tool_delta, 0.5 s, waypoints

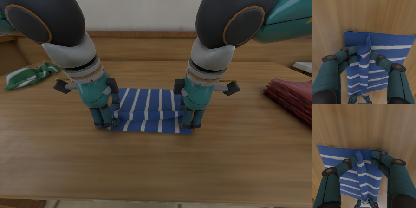R 84 226 221, 0 96 27, 0 27 -96, 33, tips 0 -26 145, 12 24 146, -12 24 147. L -125 226 226, 1 96 26, 2 -26 96, 33, tips 0 26 146, 12 -25 147, -12 -24 146. Base. Head 0 40. Camera 1055, 0 64 77, 100 0 0

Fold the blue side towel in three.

R500501498508500500499t500500500i500499500m500500500 L500499498491500500501t500500500i500500500m500500500 B500500500
